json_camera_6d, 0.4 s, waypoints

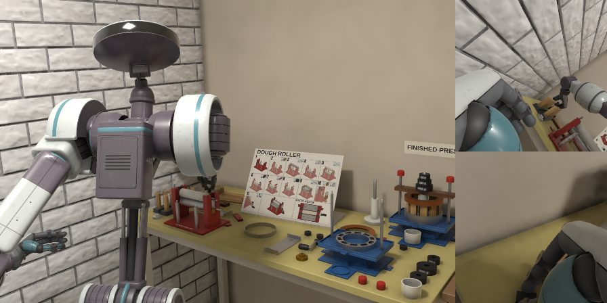R -95 185 2280, 10 84 53, 99 -5 -12, 0, tips 25 42 154, 29 73 156, 8 50 80. L -585 314 1542, 96 -6 27, 28 22 -94, 60, tips 21 -18 153, 30 -98 155, 6 -98 155. Base. Camera 675, -5 -98 -20
{"right": {"position": [-0.095, 0.185, 2.280], "rotation": [0.078, -0.539, 0.839, 0.992, -0.045, -0.121], "gripper": 0.000, "thumb": [0.025, 0.042, 0.154], "index": [0.029, 0.073, 0.156], "middle": [0.008, 0.050, 0.080]}, "left": {"position": [-0.585, 0.314, 1.542], "rotation": [0.002, -0.975, -0.224, 0.279, 0.216, -0.936], "gripper": 0.060, "thumb": [0.021, -0.018, 0.153], "index": [0.030, -0.098, 0.155], "middle": [0.006, -0.098, 0.155]}, "base": [0.000, 0.000, 0.000]}

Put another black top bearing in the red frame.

{"right": {"position": [-0.089, 0.048, 2.213], "rotation": [-0.206, -0.522, 0.828, 0.978, -0.103, 0.179], "gripper": 0.000, "thumb": [0.026, 0.057, 0.149], "index": [0.029, 0.060, 0.152], "middle": [0.008, 0.050, 0.080]}, "left": {"position": [-0.584, 0.313, 1.542], "rotation": [0.003, -0.974, -0.225, 0.279, 0.216, -0.935], "gripper": 0.060, "thumb": [0.022, -0.018, 0.153], "index": [0.030, -0.098, 0.155], "middle": [0.006, -0.098, 0.154]}, "base": [0.000, 0.000, 0.000]}
